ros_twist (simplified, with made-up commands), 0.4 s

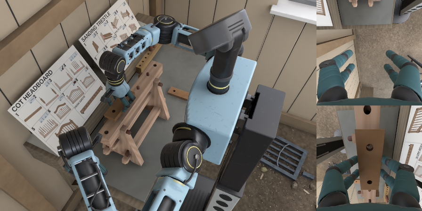R 400 49 351, 0 0 -100, 100 -5 0, 43, tips 19 -28 130, 19 31 131, -19 30 131, -19 -29 130. L 334 362 394, 10 -1 -99, -99 3 -10, 72, tips 19 44 131, 19 -44 131, -19 -44 131, -19 44 131. Base. Camera -14 578 1201, 26 -55 -80, -91 -42 0

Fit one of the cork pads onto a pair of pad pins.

right_twist: {linear: {x: 0.000, y: -0.002, z: -0.004}, angular: {x: 0.00, y: 0.00, z: 0.00}}
right_gripper: {position: 0.028}
right_thumb: {thumb_x: 0.000, thumb_y: 0.000, thumb_z: 0.000}
right_index: {index_x: 0.000, index_y: 0.000, index_z: 0.000}
right_middle: {middle_x: 0.000, middle_y: 0.000, middle_z: 0.000}
right_ring: {ring_x: 0.000, ring_y: 0.000, ring_z: 0.000}
left_twist: {linear: {x: 0.000, y: -0.002, z: 0.001}, angular: {x: 0.00, y: 0.00, z: 0.00}}
left_gripper: {position: 0.073}
left_thumb: {thumb_x: 0.000, thumb_y: 0.000, thumb_z: 0.000}
left_index: {index_x: 0.000, index_y: 0.000, index_z: 0.000}
left_middle: {middle_x: 0.000, middle_y: 0.000, middle_z: 0.000}
left_ring: {ring_x: 0.000, ring_y: 0.000, ring_z: 0.000}
cmd_vel: {linear: {x: 0.000, y: 0.000}, angular: {z: 0.000}}
